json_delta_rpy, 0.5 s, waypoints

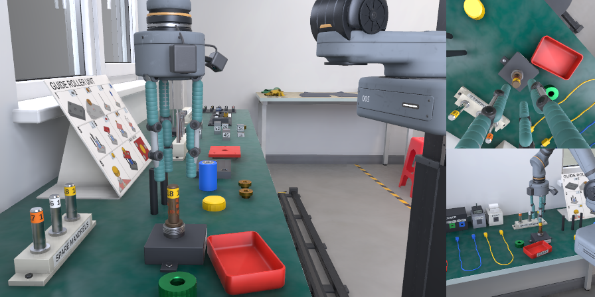R 542 81 925, 0 0 -100, -95 32 0, 40. Base. Camera 589 671 1082, -20 -96 -21, -98 21 0

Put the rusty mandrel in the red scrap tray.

{"arm": {"position": {"x": -1.6, "y": -12.4, "z": -43.5}, "rotation": {"roll": 0.0, "pitch": 0.2, "yaw": -9.0}, "grip": 0.27}, "base": {"forward": -0.1, "left": -0.6, "turn_left": 0.0}}
